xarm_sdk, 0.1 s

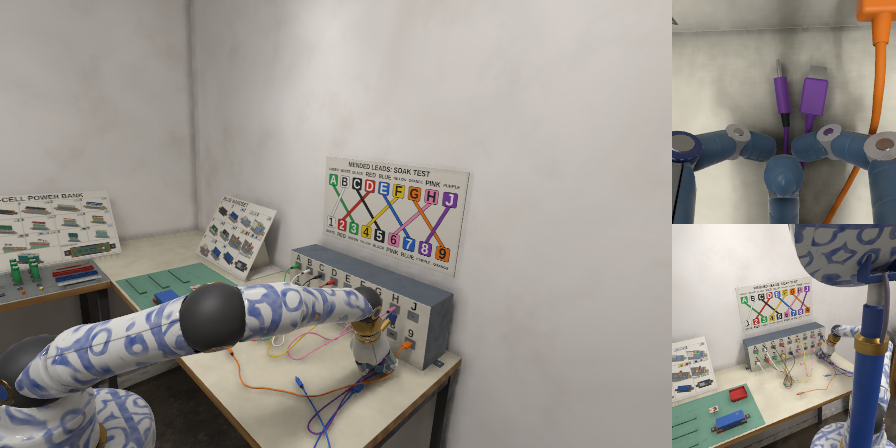R 661 -232 3, 41 14 -90, -43 -84 -32, 18, tips 0 -15 132, 13 8 133, 18 -10 95. Base. Camera 30 -677 561, 70 67 -24, 70 -71 6
arm.set_servo_cartesian([661.1, -232.1, 2.7, -160.2, -16.5, -32.6])
arm.set_gripper_position(106)
arm.move_thumb(0.0, -15.3, 132.4)
arm.move_index(12.8, 7.6, 132.6)
arm.move_middle(17.6, -10.3, 95.2)
base.move(0.0, 0.0, 0.0)

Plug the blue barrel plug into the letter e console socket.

arm.set_servo_cartesian([660.6, -235.7, 0.9, -160.2, -16.5, -32.6])
arm.set_gripper_position(107)
arm.move_thumb(0.0, -15.5, 132.5)
arm.move_index(13.2, 7.2, 132.4)
arm.move_middle(17.7, -10.4, 95.0)
